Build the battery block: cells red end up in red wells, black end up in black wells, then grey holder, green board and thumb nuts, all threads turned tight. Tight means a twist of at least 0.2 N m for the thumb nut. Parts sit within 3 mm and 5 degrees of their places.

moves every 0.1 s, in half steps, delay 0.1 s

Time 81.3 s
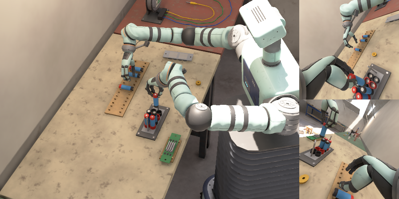C546 R460835610515596478454487412032t513517604i518562605m504562605e534810652 L491817562502600498581498442013t513475604i517450605m504448605e528760478

R476554507531478525500 L504498500
R488538501519488515500
R498522498
R502510498
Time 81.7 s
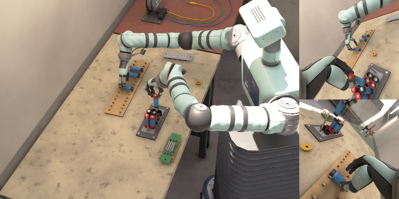C546 R454846612501600500468500405032t513517604i518562605m504562605e530811646 L491817563502600498581497442013t513475604i517450605m504448605e528761478

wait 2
R504496498
L504498498
R504502500 L504504500502500502500
R504508500 L504514502504500504500
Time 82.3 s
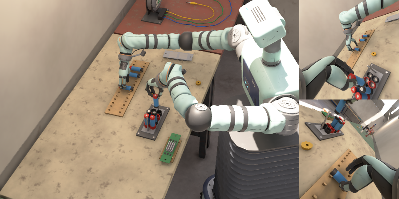C546 R454847612500600500468500405032t513517604i518562605m504562605e531812646 L491817562502600498581497442013t513475604i517450605m504448605e528761478

R504516500 L506530502502500506500
R504520498 L504544500502500504500
R504516498 L504550498
R502510498 L502548498
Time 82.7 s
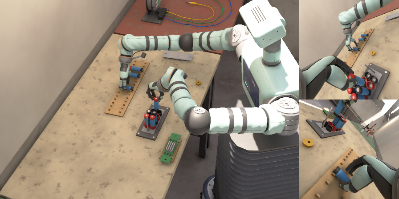C546 R455851612500600500468500405032t513517604i518562605m504562605e531814645 L491824563500600500581500442013t513475604i517450605m504448605e527766478

L502540500
L504530498
L504522498
L504520498
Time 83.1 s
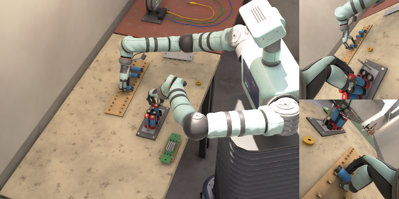C546 R455853612500600500468500405032t513517604i518562605m504562605e531814644 L491834563500600501581501442013t513475604i517450605m504448605e526772478

L502514498
L502508498
hold
hold
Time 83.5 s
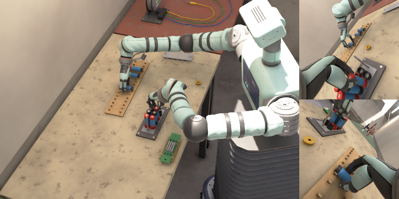C546 R455853612500600500468500405032t513517604i518562605m504562605e531814644 L491838563500600501581501442013t513475604i517450605m504448605e526775478

hold
hold
hold
R504496500
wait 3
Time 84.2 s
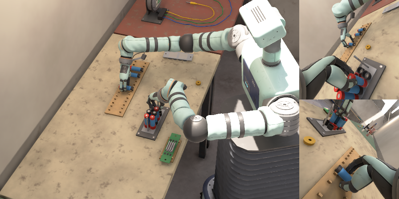C546 R455853613500600500468500405032t513517604i518562605m504562605e531814645 L491838563500600501581501442013t513475604i517450605m504448605e526775478

Rt500505500i500495500m500495500 Lt501490497i500506498m500503499
Lt501500500i500501500m500501500
Rt500505500i500495500 Lt500501500i500499500m500499500
Rt500504500i500495500m500495500 Lt500501500i500498500m500498500
Rt500504500i500495500m500495500 Lt500501500i500498500m500497500
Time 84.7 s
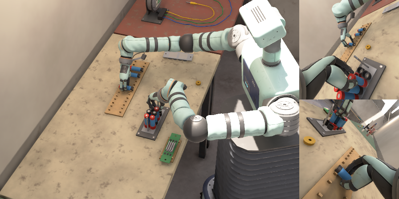C546 R455853613500600500468500405022t513522604i518557605m504557605e531814645 L491838563500600501581501442017t513477605i518448606m504447605e526775478

Ri500495500 Lt500502500i500497500m500497500
Rt499500500i500499500m499500500 Lt500506500i500492500m500494500
Rt500507498i499495498m500498499 Lt500505500
Rt501514496i499491497m500496498
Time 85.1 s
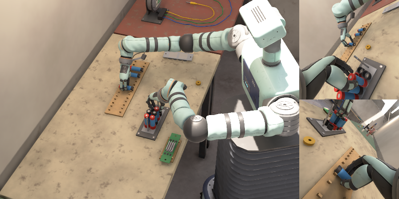C546 R455853612500600500468500405019t513523605i518554606m503555606e531814645 L491838563500600501581501442025t513480605i518443606m504442605e526775478

Rt502519494i499488496m500494498
Rt502517494m500494498
Rt502517494i499487496m500493498
R504490498500500502500 L504494500
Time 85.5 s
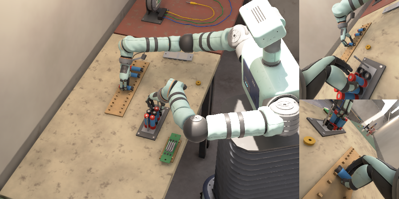C546 R455853613500600500468500405016t513525604i518553605m503554605e531814645 L491838563500600501581501442030t513482605i518439606m504439605e526775478

R504482498 L502486500
R508464494502500506500 L502472500
R517442487505502514500 L504456500500502500500
R531420482509502524500 L504438506500506500500e502458504
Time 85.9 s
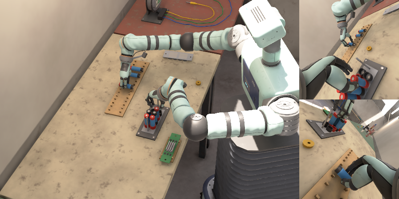C546 R456847612497600501468500405015t513525604i517553605m503553605e532814646 L491834563500600501581501441030t513482605i518439606m504439605e526773478

R545404474514502535500 L503422514500512500500
R552396467514502545500e542496542 L501406522500518502500
R558398463515500551500 L499398530500524500500
R558414461513494557500 L498396534500526500500
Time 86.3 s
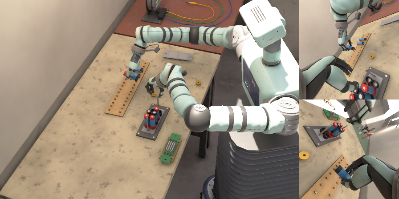C546 R464827606468594512466500406015t513525604i517553605m503553605e541812656 L491817567499600500574501433030t513482605i518439606m504439605e527763479

R558434463509484562500 L498398536500528500500
R558452465505474566500e562562501 L498412538500528500500
R558468467505468570500t500517494e577586486 L500432538500526500500
R557478469506464572500e591588478 L500454538500522500500
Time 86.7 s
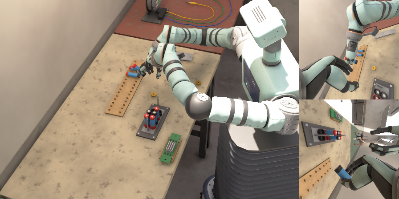C546 R475814598427567509481493402015t513525604i517553605m503553605e552818661 L490797576500600500559500419030t513482605i518439606m504439605e528756486

R555482469506462574500e599576475 L498476538500520500500
R553484469505464570500e595556481 L498490536500520502500
R545486474503468564500e578532490 L500498534502520502500
R533488480502476550500e556514499 L499504530502516500500
